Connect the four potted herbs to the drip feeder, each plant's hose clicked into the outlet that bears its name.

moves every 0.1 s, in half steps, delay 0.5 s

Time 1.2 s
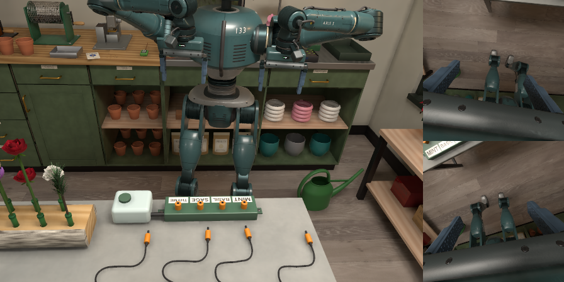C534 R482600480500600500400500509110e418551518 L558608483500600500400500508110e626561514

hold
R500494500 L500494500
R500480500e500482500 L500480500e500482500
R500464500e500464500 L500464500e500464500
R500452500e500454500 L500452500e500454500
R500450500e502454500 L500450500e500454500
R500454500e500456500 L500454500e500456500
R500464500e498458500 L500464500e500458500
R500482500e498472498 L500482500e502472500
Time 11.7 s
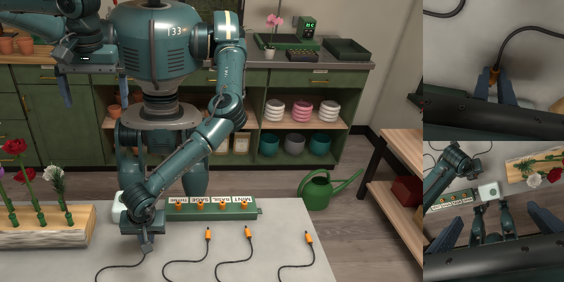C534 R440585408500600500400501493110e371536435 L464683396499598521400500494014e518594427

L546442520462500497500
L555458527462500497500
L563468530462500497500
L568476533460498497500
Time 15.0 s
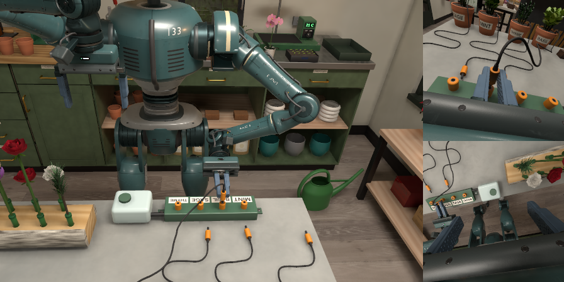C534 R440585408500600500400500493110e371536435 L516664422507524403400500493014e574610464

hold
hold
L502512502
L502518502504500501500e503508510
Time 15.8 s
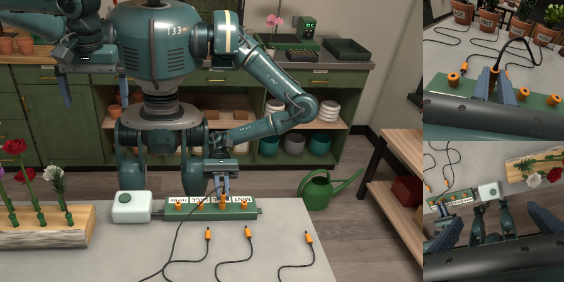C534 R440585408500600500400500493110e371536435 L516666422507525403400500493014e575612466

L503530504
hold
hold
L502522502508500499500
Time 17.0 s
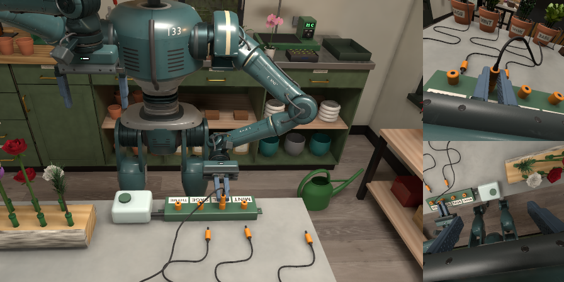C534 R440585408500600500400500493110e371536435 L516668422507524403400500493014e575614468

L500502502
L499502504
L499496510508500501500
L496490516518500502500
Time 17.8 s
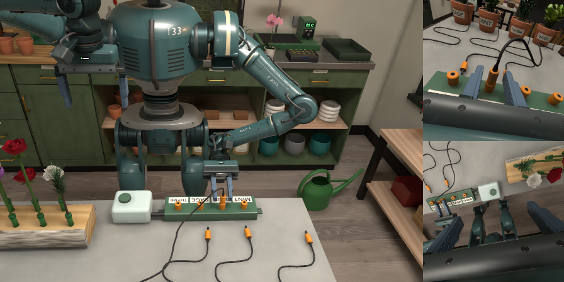C534 R440585408500600500400500493110e371536435 L516667423507526404400500493034e576614470

L478452467536502501500
L478458451536502501500
L481472441538502503500
L486488438538502503500
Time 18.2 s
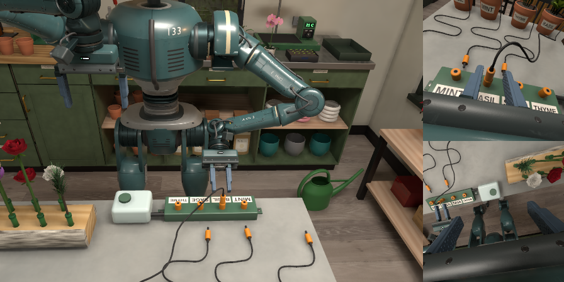C534 R440585408500600500400500493110e371536435 L514662426506544411400500493034e579609471

L488504438538502503500e483462458
L489516442538500503500e479468457
L494528451536500503500
L495538461536502501500
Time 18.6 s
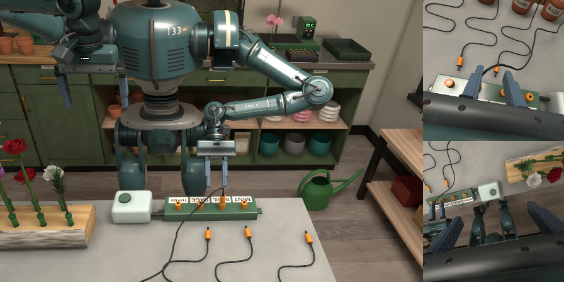C534 R440585408500600500400500493110e371536435 L510652418504566425400500495034e580599465

L496544471536502501500
L496546481536500503500
L499546490538500503500
L499544494536502501500
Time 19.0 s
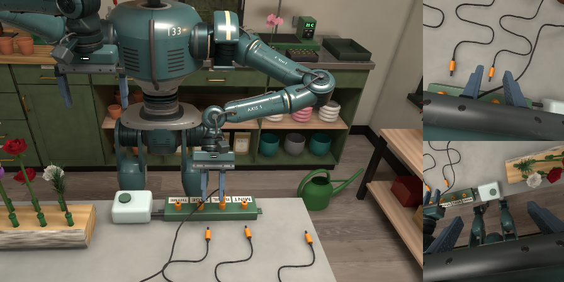C534 R440585408500600500400500493110e371536435 L507653404503584446400500495034e577591456

L498542498536502501500
L500538502536500503500
L499534504536500503500
L499532506536502501500
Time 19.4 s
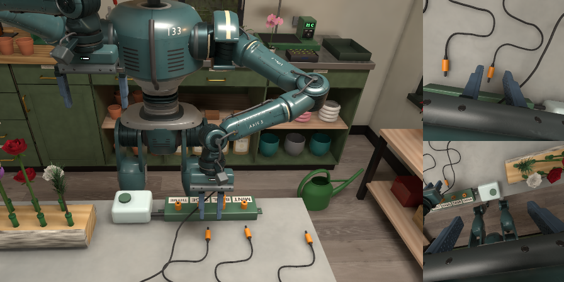C534 R440585408500600500400500493110e371536435 L507663399501596471400500496034e571591449

L499526506532502500500e463512477
L499522506528502502500e464510479
L499516506520500501500
L499512506514500500500
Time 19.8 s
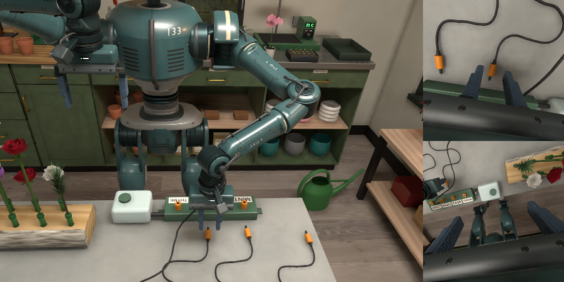C534 R440585408500600500400500493110e371536435 L507672398500600498400500497034e564594444

L500506502
hold
hold
L499518506500502500500
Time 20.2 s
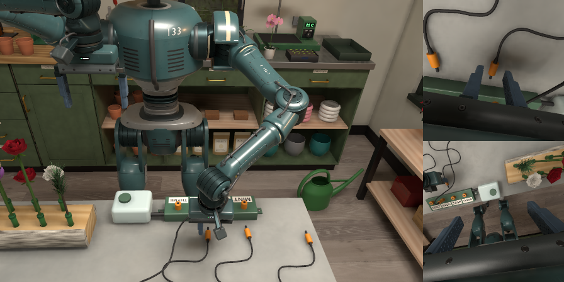C534 R440585408500600500400501493110e371536435 L507677400499597523400500498034e555597438

L499532510500504500500
L498534512500504500500
L499526508
L499514504
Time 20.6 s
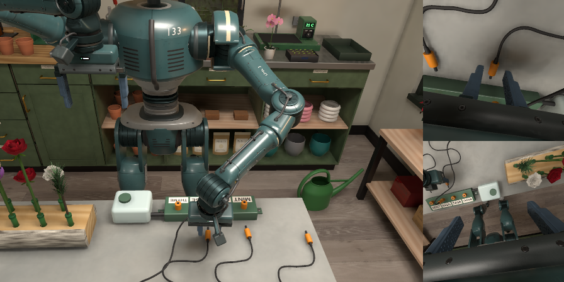C534 R440585408500600500400500493110e371536435 L506678400499597526400500498034e554598438

hold
L500502500500500500466
hold
hold
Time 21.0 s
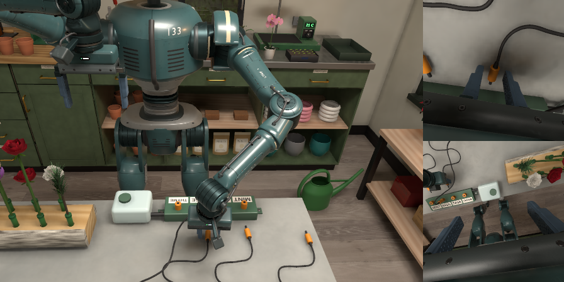C534 R440585408500600500400500493110e371536435 L506685402500597526400500500034e553601439

hold
hold
hold
hold
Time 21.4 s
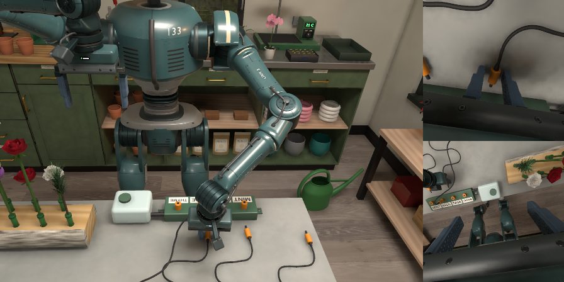C534 R440585408500600500400500493110e371536435 L507685402500597526400500500020e553602439

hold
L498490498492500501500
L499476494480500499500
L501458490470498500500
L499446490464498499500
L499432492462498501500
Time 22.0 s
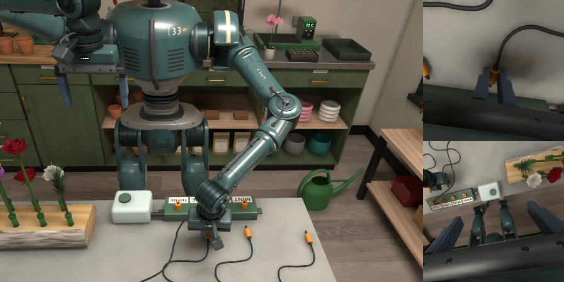C534 R440585408500600500400500493110e371536435 L506685402500597526400500500014e553602439

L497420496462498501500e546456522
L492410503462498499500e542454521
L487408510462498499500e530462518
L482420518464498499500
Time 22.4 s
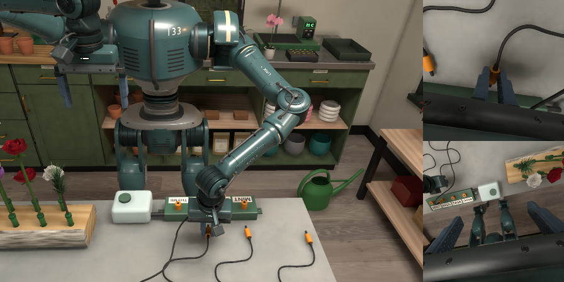C534 R440585408500600500400501493110e371536435 L506677400500600505400500500015e561596442

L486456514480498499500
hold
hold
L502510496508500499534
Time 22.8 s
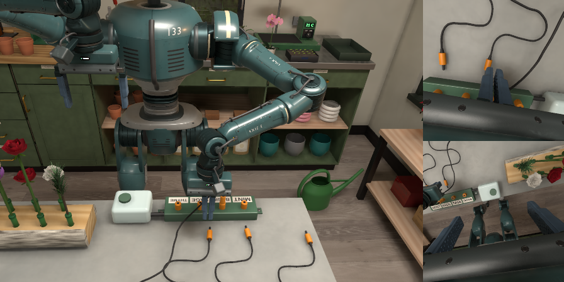C534 R440585408501600500400501493110e371536435 L504658401500597476400500498000e570588447

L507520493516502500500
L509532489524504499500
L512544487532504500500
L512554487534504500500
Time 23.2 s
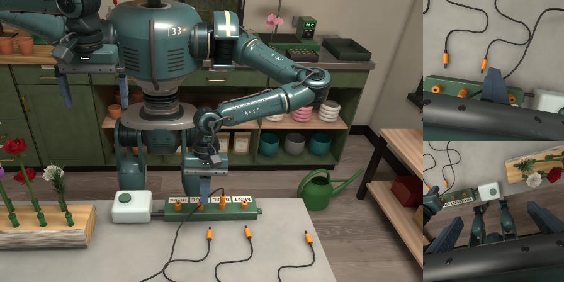C534 R440585408500600500400501493110e371536435 L502652402500594467400500497000e571586447

L511560489534504500500
L511560495534502500500
L508558501532502500500
L505550505530504500500
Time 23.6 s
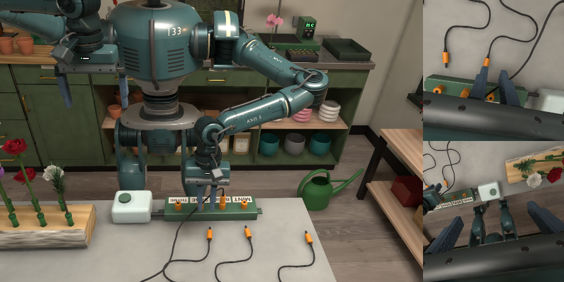C534 R440585408500600500400500493110e371536435 L504658401501598481400500499025e569587446

L503538506528504500500
L501524504520502499500
L499514504512500500500
L500506502
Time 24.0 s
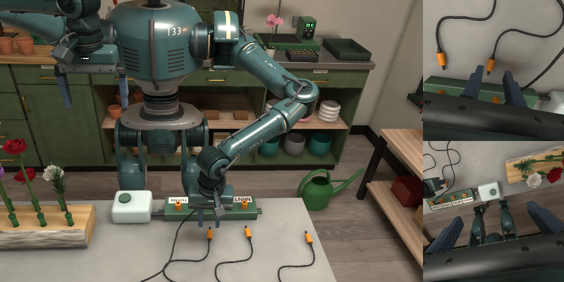C534 R440585408500600500400500493110e371536435 L507672399500600510400500501034e560594441

hold
hold
L501516504e500498500
L503532510500502500500
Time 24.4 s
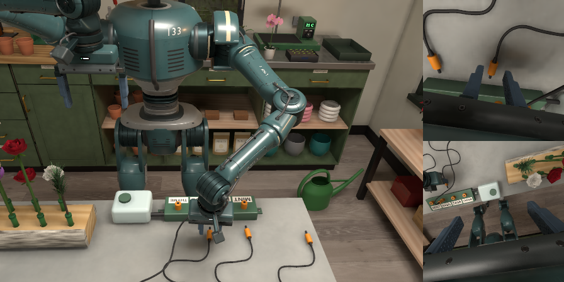C534 R440585408500600500400500493110e371536435 L507678400501597525400500503034e555598438

L503534510
L501526508
L499514504
hold
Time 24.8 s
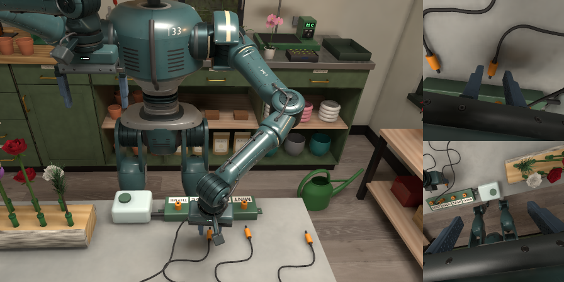C534 R440585408500600500400500493110e371536435 L507680401500597526400500503034e554598438

hold
L500502500500500500466
hold
hold
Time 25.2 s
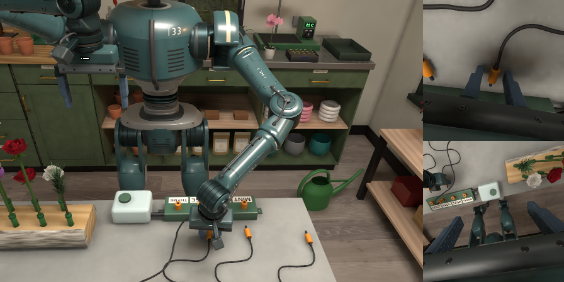C534 R440585408500600500400500493110e371536435 L507685402501597526400500504034e553600438

L496502499
hold
hold
hold
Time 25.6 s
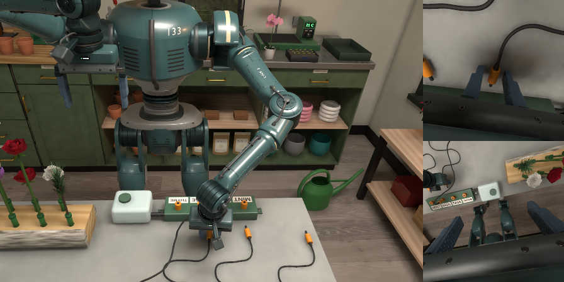C534 R440585408500600500400500493110e371536435 L508685402501597526400500504028e553601438

hold
L498496498492500501500
L499488496482498502500
L503480494474498501500
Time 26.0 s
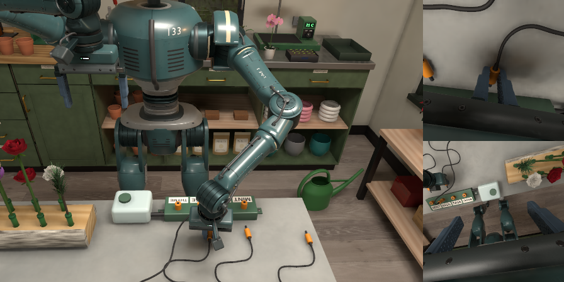C534 R440585408500600500400500493110e371536435 L508685402501597526400500504014e553601438

L501474492468498500500
L499472492464496501500
L499468494464496501500
L501464494466498500500
L499462496466498500500
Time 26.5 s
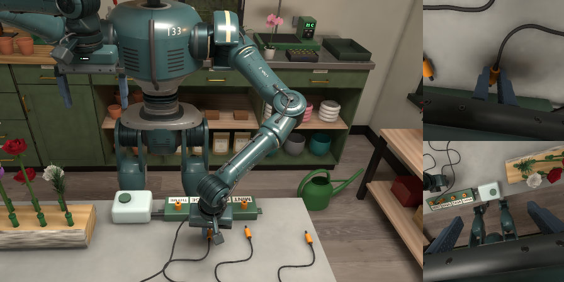C534 R440585408500600500400501493110e371536435 L507683402500599517400500503014e556600440

L498460498464498499500
L496456499464498499500e526486519
L494452501464498499500e520484515
L491448505464496499500
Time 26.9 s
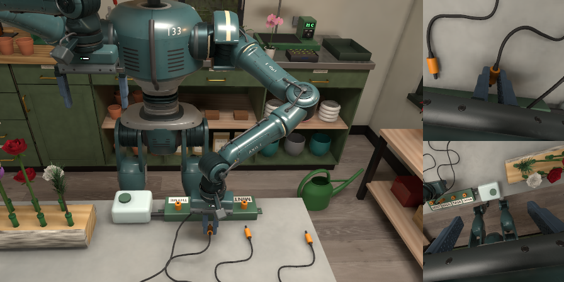C534 R440585408501600500400501493110e371536435 L507677400500600491400500501014e564596444

L484448512464496501500
L477452519464498499500
L468458526464498497500
L458464533464498497500
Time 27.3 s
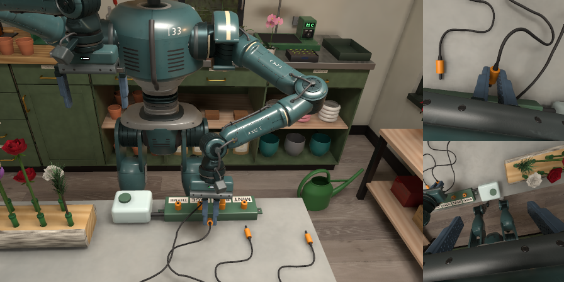C534 R440585408500600500400501493110e371536435 L506666400500592461400500500014e571592450

L449474536464498499500
L445484539464496499500
L444496543464496497500e429562471
L446508544464498497500e420564476
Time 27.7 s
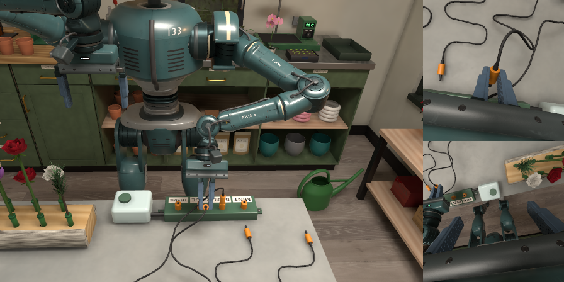C534 R440585408500600500400500493110e371536435 L501655404502578438400500498014e572594451

L457524537464498499500e429564489
L474534527464498499500e448566512
L488536517466498498500e470564528
L495532507470498498500e484554534
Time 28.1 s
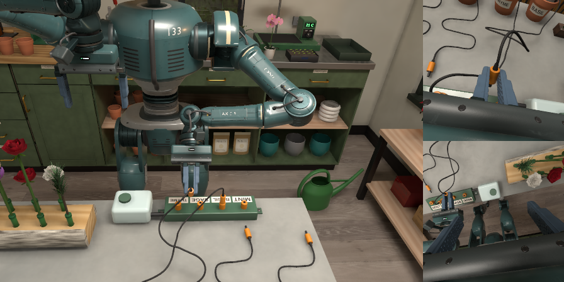C534 R440585408500600500400500493110e371536435 L491652411504562422400500495014e565602447

L498522502478498499500e492538529
L500512502486500498500e497522520
L500506500e501510510
hold
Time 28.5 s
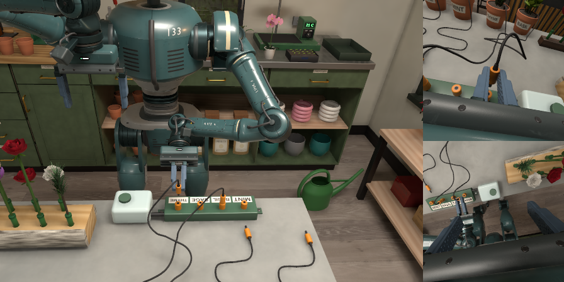C534 R440585408500600500400500493110e371536435 L483657419506539408400500494014e550616445

hold
hold
hold
L500504500
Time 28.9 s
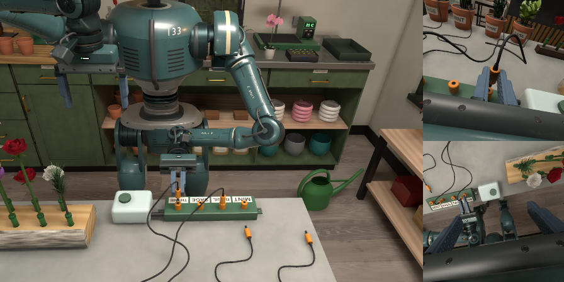C534 R440585408500600500400500493110e371536435 L483661420507525403400500493014e548625452

L500510500e502512512
L500514500e506516519
L502514502e506514519
L502516502e504512519
L502520502502500500500e504512519
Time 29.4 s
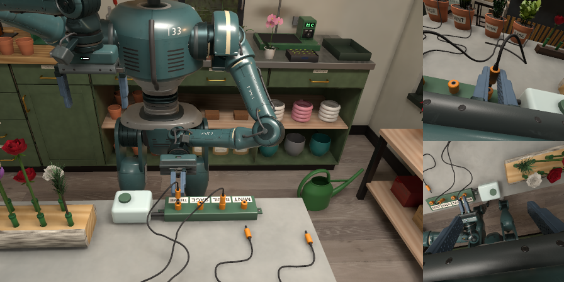C534 R440585408500600500400500493110e371536435 L483661420507525403400500493014e548625452

L502514500e503508510
hold
hold
hold
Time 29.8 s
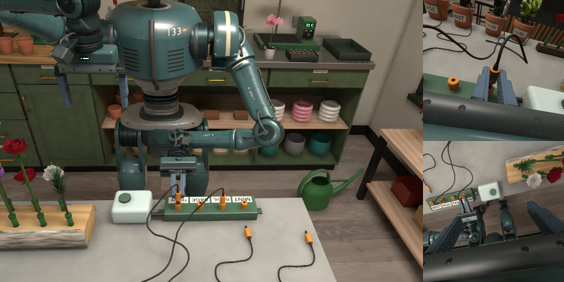C534 R440585408501600500400501493110e371536435 L483664420507525403400500493014e549629456

hold
L502512502504500499500
L502518502506500499500e504510515
L502524502e505514523
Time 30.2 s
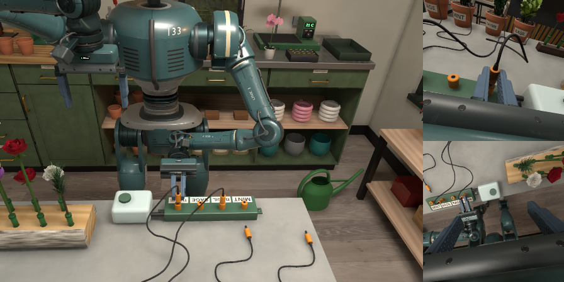C534 R440585408500600500400500493110e371536435 L483666420507524403400500493014e549629457

L503528504508500499500e505512521
L503532504510500499500
L503536504512500500500
L503536504
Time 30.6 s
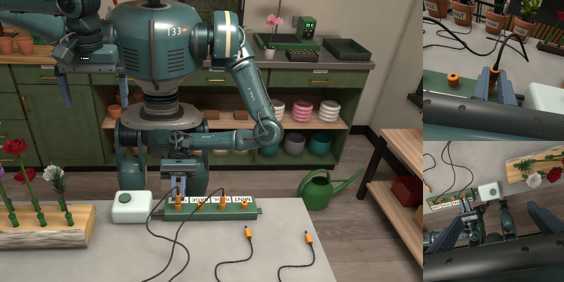C534 R440585408501600500400501493110e371536435 L483666420507525403400500493014e550630458

L503536504
hold
hold
L502520502508500499500
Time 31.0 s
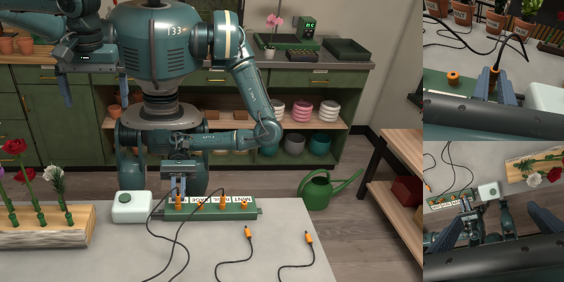C534 R440585408501600500400501493110e371536435 L483667420507524403400499493014e550632460

L500510500504500499500
L500504500502500498500
L500498498500502498500
L500496498
L500496498498500500500
hold
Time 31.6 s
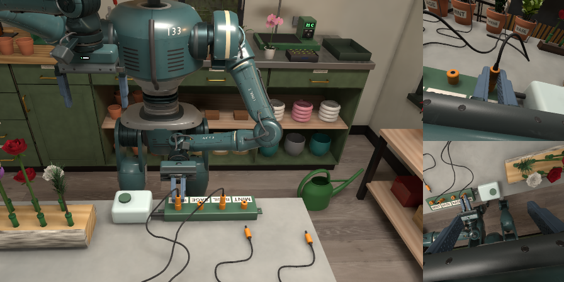C534 R440585408501600500400501493110e371536435 L483668420507525403400499493014e550632461

hold
L500496498498500500520
L500498498
L500502502
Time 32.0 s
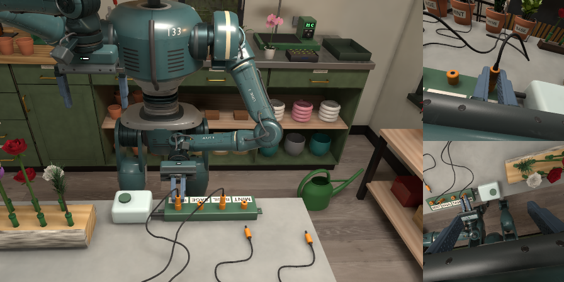C534 R440585408500600500400501493110e371536435 L483668420506525403400500493014e550632461

L499502506502500500500
L500494514508500501500
L501486520516498502500e513502512
L509476527526498501500e524500521
L517464528534498502500
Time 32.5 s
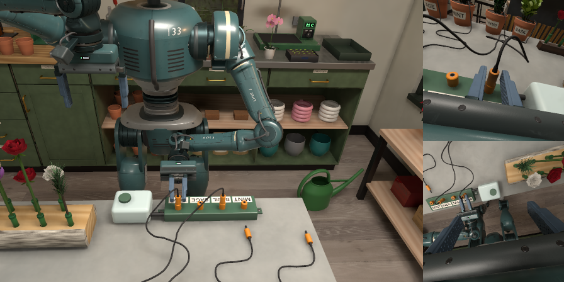C534 R440585408500600500400500493110e371536435 L483667419507524403400500493033e550632460

L534456516536498503500
L548454500536500503500
L558460487536500503500
L563468480536498503500e566434500
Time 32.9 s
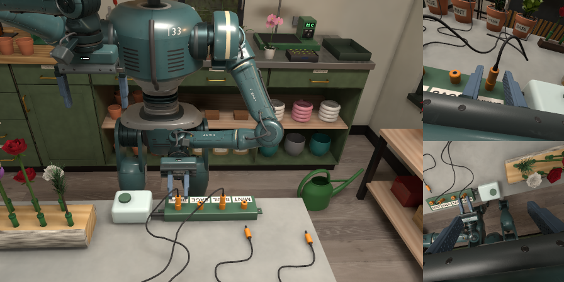C534 R440585408500600500400500493110e371536435 L483665423507533406400500492034e553632463

L566478474536498503500e566428504
L566484470536498503500e565426512
L567490468536500505500
L565496466536498505500
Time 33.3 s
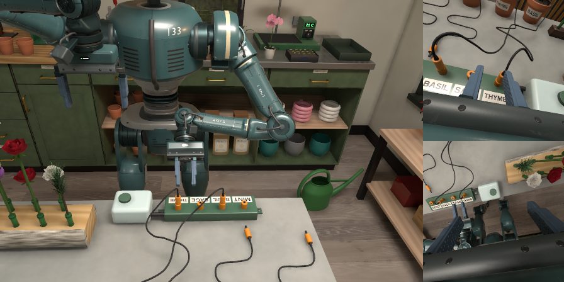C534 R440585408501600500400501493110e371536435 L490657425507554416400500492034e561627464

L565502466536498503500
L565506466538498503500
L565512464538498505500
L561518463536500505500
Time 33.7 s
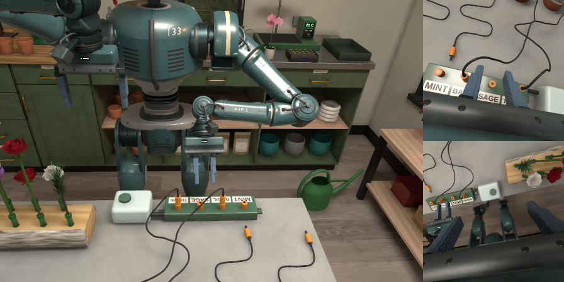C534 R440585408500600500400501493110e371536435 L506651419506577436400500491034e578608467

L555528465536500505500
L549538466536498505500
L540554471536498505500
L531562480536498505500
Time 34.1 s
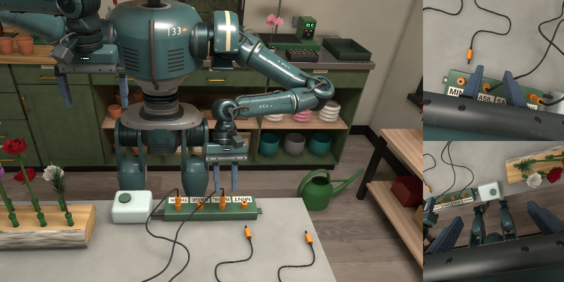C534 R440585408501600500400501493110e371536435 L520651411505591459401501489034e584598470

L519568490536500505500e467520460
L510566497536500505500
L504556502532498502500
L501544508528498502500
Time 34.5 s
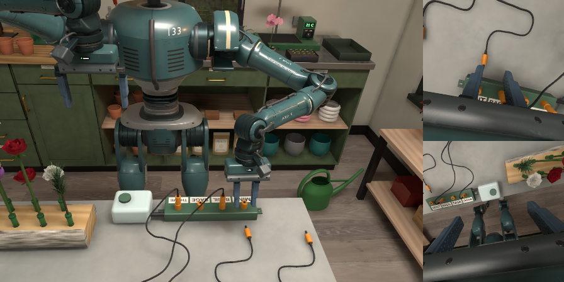C534 R440585408500600500400500493110e371536435 L532658403502599485401500488034e581598465

L501528508520500503500
L499518504514500502500
L500508502
hold
